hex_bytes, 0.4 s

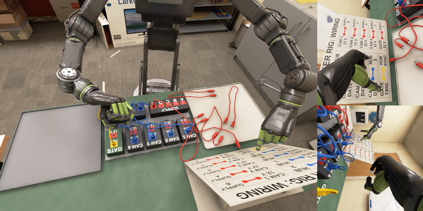R -95 432 206, 35 51 -78, 92 -33 20, 11, tips 17 29 106, 17 66 108, 6 44 74, -10 40 66, -21 39 60. L 420 504 212, 25 94 -24, 72 -1 70, 69, tips 15 12 123, 15 -101 125, 6 -44 74, -10 -40 66, -21 -39 60. Base. Camera 625, 4 82 56, 100 -5 0

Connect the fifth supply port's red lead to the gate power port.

80281483980680A7FFE1C8008008008008008008008008008008008008008008007E480183A7FE80B80046A8008008008008008008008008008008008008008008007FC7FA801
